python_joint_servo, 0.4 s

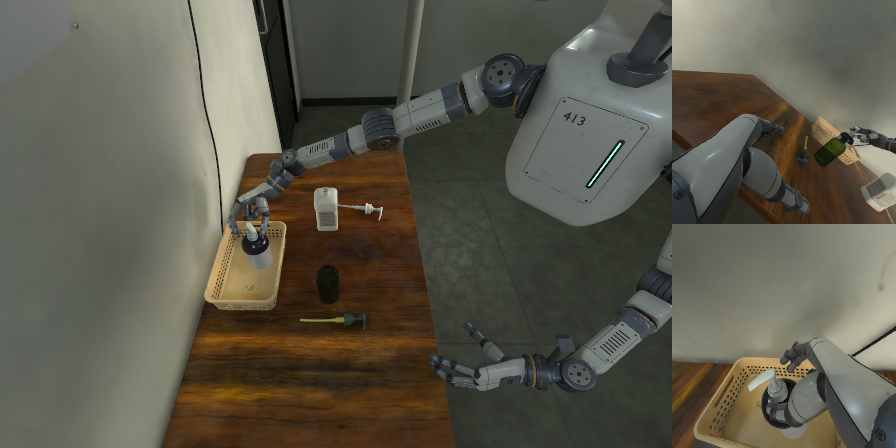R joints 42 45 1 10 104 -40 -29, 536 -536 890, 59 48 -64, 64 -77 2, 56, tips 15 13 124, 23 87 125, 6 81 125, -10 41 62, -21 39 56. L joints -3 18 -15 81 108 -43 -23, 399 23 868, -5 -96 -27, -100 7 -4, 96, tips 15 11 123, 21 -104 125, 4 -105 125, -13 -105 121, -27 -100 104. Torso joints 651. Camera 747 59 1592, -43 -48 -76, -72 69 -3
right.servo_j([0.733, 0.777, 0.022, 0.179, 1.813, -0.693, -0.504])
right.gripper.move(0.056)
right.move_thumb(0.015, 0.013, 0.124)
right.move_index(0.023, 0.087, 0.125)
right.move_middle(0.006, 0.081, 0.125)
right.move_ring(-0.010, 0.041, 0.062)
right.move_little(-0.021, 0.039, 0.056)
left.servo_j([-0.054, 0.316, -0.257, 1.415, 1.890, -0.749, -0.405])
left.gripper.move(0.096)
left.move_thumb(0.015, 0.011, 0.123)
left.move_index(0.021, -0.104, 0.125)
left.move_middle(0.004, -0.105, 0.125)
left.move_ring(-0.013, -0.105, 0.121)
left.move_little(-0.027, -0.100, 0.104)
torso.move(0.651)

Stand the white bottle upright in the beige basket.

right.servo_j([0.585, 0.830, -0.016, 0.386, 1.843, -0.678, -0.342])
right.move_thumb(0.015, 0.011, 0.124)
right.move_index(0.023, 0.083, 0.126)
right.move_middle(0.007, 0.082, 0.125)
right.move_ring(-0.010, 0.040, 0.066)
right.move_little(-0.021, 0.039, 0.058)
left.servo_j([-0.056, 0.320, -0.259, 1.424, 1.887, -0.745, -0.396])
left.move_thumb(0.016, 0.010, 0.123)
left.move_index(0.021, -0.104, 0.124)
left.move_little(-0.028, -0.103, 0.102)
torso.move(0.649)
